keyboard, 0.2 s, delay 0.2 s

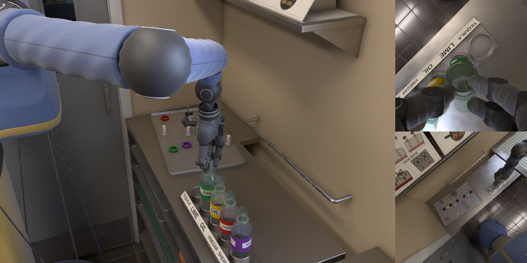R 33 709 1015, 2 100 3, 42 -4 91, 14, tips 0 -18 175, 15 18 177, -15 19 178. Base. Camera 919, 0 50 86, 100 0 0

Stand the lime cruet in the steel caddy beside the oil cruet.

> d1 f4 x13
